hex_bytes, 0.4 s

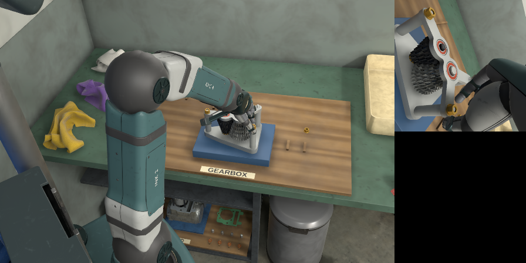R 99 787 888, 39 92 -1, 7 -2 100, 15, tips 15 26 125, 15 68 125, 7 43 74. Base. Camera 930, -5 67 74, 100 7 0

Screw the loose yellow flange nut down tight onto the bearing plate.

800800800800800800ED07FA84F80B8057C0800800800800800800800
